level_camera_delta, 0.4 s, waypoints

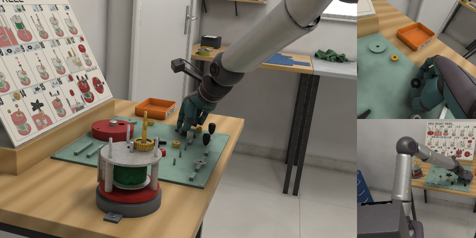R 31 343 995, -31 95 -3, -10 0 100, 16, tips 17 25 107, 17 68 108, 7 44 75, -10 40 66, -22 39 59. Base. Camera 339, 3 29 96, 100 -8 0

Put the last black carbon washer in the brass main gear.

R500501500500500500494t500504500i501493500m500500499r500501499l500500500 B500500500
